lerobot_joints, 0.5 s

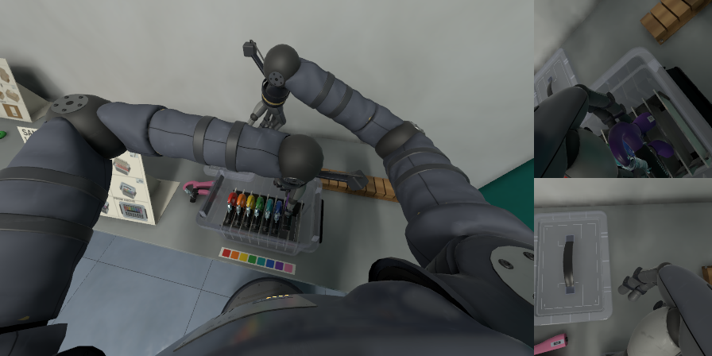R joints 72 32 -58 103 62 -101 123, 563 -85 265, 2 60 -80, 55 -68 -49, 74, tips 15 2 125, 24 92 126, 6 91 126, -10 41 66, -22 39 60. L joints 95 -4 -93 112 72 -88 88, 328 -130 208, -20 17 -96, -86 43 26, 50, tips 15 -12 125, 24 -78 125, 5 -76 125, -10 -43 56, -22 -42 51. Torso joints 679. Base. Camera 121 -17 622, 57 -14 -81, -24 -97 0
{"right_j1.pos": 72.0, "right_j2.pos": 31.6, "right_j3.pos": -57.7, "right_j4.pos": 102.7, "right_j5.pos": 62.2, "right_j6.pos": -101.4, "right_j7.pos": 122.7, "right_grip.pos": 77, "right_thumb_x.pos": 15.4, "right_thumb_y.pos": 2.3, "right_thumb_z.pos": 124.5, "right_index_x.pos": 24.0, "right_index_y.pos": 91.8, "right_index_z.pos": 125.5, "right_middle_x.pos": 5.9, "right_middle_y.pos": 91.4, "right_middle_z.pos": 125.7, "right_ring_x.pos": -10.0, "right_ring_y.pos": 40.5, "right_ring_z.pos": 65.9, "right_little_x.pos": -21.6, "right_little_y.pos": 38.8, "right_little_z.pos": 59.8, "left_j1.pos": 95.2, "left_j2.pos": -3.7, "left_j3.pos": -92.6, "left_j4.pos": 111.6, "left_j5.pos": 71.7, "left_j6.pos": -88.0, "left_j7.pos": 88.2, "left_grip.pos": 53, "left_thumb_x.pos": 15.4, "left_thumb_y.pos": -11.7, "left_thumb_z.pos": 124.5, "left_index_x.pos": 24.0, "left_index_y.pos": -78.1, "left_index_z.pos": 125.4, "left_middle_x.pos": 5.3, "left_middle_y.pos": -76.2, "left_middle_z.pos": 125.1, "left_ring_x.pos": -10.2, "left_ring_y.pos": -43.1, "left_ring_z.pos": 56.1, "left_little_x.pos": -22.0, "left_little_y.pos": -41.9, "left_little_z.pos": 50.9, "t1.pos": 679.4, "forward.pos": 0.0, "left.pos": 0.0, "turn_left.pos": 0.0}

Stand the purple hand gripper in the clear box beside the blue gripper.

{"right_j1.pos": 72.3, "right_j2.pos": 31.5, "right_j3.pos": -57.7, "right_j4.pos": 103.0, "right_j5.pos": 62.3, "right_j6.pos": -101.8, "right_j7.pos": 123.0, "right_grip.pos": 78, "right_thumb_x.pos": 15.5, "right_thumb_y.pos": 2.0, "right_thumb_z.pos": 124.5, "right_index_x.pos": 24.0, "right_index_y.pos": 92.0, "right_index_z.pos": 125.5, "right_middle_x.pos": 5.8, "right_middle_y.pos": 91.6, "right_middle_z.pos": 125.7, "right_ring_x.pos": -10.0, "right_ring_y.pos": 40.4, "right_ring_z.pos": 65.1, "right_little_x.pos": -20.9, "right_little_y.pos": 38.9, "right_little_z.pos": 59.1, "left_j1.pos": 84.7, "left_j2.pos": -3.6, "left_j3.pos": -93.4, "left_j4.pos": 109.9, "left_j5.pos": 62.7, "left_j6.pos": -91.0, "left_j7.pos": 85.5, "left_grip.pos": 37, "left_thumb_x.pos": 17.1, "left_thumb_y.pos": -41.3, "left_thumb_z.pos": 118.6, "left_index_x.pos": 22.6, "left_index_y.pos": -61.6, "left_index_z.pos": 122.3, "left_middle_x.pos": 5.7, "left_middle_y.pos": -61.6, "left_middle_z.pos": 120.5, "left_ring_x.pos": -10.6, "left_ring_y.pos": -42.6, "left_ring_z.pos": 55.8, "left_little_x.pos": -21.4, "left_little_y.pos": -41.5, "left_little_z.pos": 51.2, "t1.pos": 678.0, "forward.pos": 0.0, "left.pos": 0.0, "turn_left.pos": 0.0}
